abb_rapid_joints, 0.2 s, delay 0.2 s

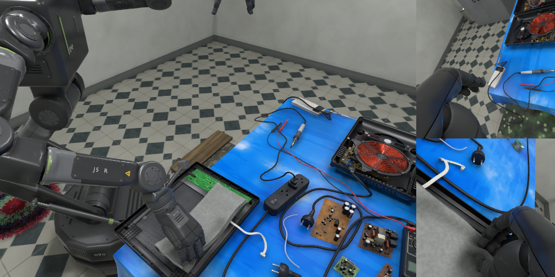R joints 38 79 -68 95 30 -49 91, 417 -552 24, 1 -1 -100, 70 -71 2, 10, tips 16 37 122, 21 61 124, 4 63 124, -13 61 122, -28 63 109. L joints 95 1 -49 66 40 -104 45, 600 -3 447, -1 0 -100, -100 0 1, 96, tips 15 12 123, 21 -106 124, 4 -106 125, -13 -107 122, -28 -104 102. Torso joints 265. Camera 428 -914 667, 8 77 -63, 99 -10 0
T_ROB_R: MoveAbsJ [37.8,79.0,-67.6,94.6,30.2,-49.1,90.9], vmax, fine, tool0;
T_ROB_R: g_MoveTo 9.9;
T_ROB_R: Set_thumb [15.7,37.3,121.9];
T_ROB_R: Set_index [21.0,61.2,123.9];
T_ROB_R: Set_middle [4.2,63.2,124.1];
T_ROB_R: Set_ring [-12.6,60.8,121.6];
T_ROB_R: Set_little [-27.8,63.0,109.4];
T_ROB_L: MoveAbsJ [94.9,1.1,-49.0,66.4,39.9,-104.5,44.9], vmax, fine, tool0;
T_ROB_L: g_MoveTo 96.0;
T_ROB_L: Set_thumb [15.1,12.0,123.1];
T_ROB_L: Set_index [21.1,-105.7,124.2];
T_ROB_L: Set_middle [4.0,-106.2,125.3];
T_ROB_L: Set_ring [-12.5,-106.9,121.5];
T_ROB_L: Set_little [-28.1,-104.4,102.2];
Set_torso [265.2];

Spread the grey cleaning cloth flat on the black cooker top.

T_ROB_R: MoveAbsJ [37.9,79.3,-67.5,95.0,30.4,-49.4,90.8], vmax, fine, tool0;
T_ROB_R: g_MoveTo 0.0;
T_ROB_R: Set_thumb [16.1,46.4,119.9];
T_ROB_R: Set_index [20.4,54.5,122.9];
T_ROB_R: Set_middle [4.2,58.5,124.0];
T_ROB_R: Set_ring [-12.6,58.0,121.6];
T_ROB_R: Set_little [-27.9,59.5,109.4];
